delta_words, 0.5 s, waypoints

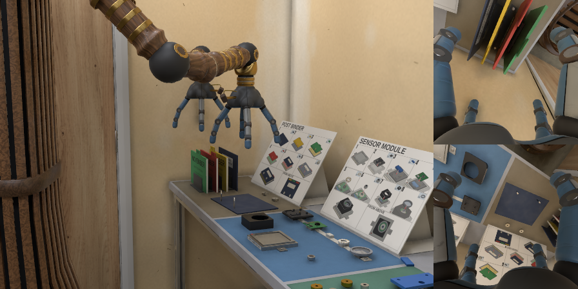R 96 263 1761, 0 100 0, -3 0 100, 195, tips 0 -110 179, 109 0 179, 0 109 179, -109 0 179. L -64 263 2170, 0 100 0, 3 0 -100, 195, tips 0 110 179, 110 0 179, 0 -110 179, -110 0 179. Base. Camera 525, 0 16 99, 100 0 0

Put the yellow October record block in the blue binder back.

R left 3 up 1 L left 3 up 1 B547515500
